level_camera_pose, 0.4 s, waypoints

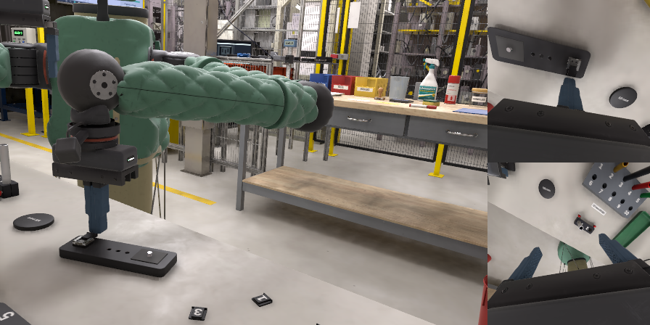R -399 41 731, 0 100 0, -99 0 -16, 110. L -204 252 562, 0 100 1, -97 0 26, 0. Camera 1102, 1 25 97, 100 -6 0
R400510433500600500401500484110 L449563391500600501403500526000

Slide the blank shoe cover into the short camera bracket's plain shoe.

L448563387500600501403500526000
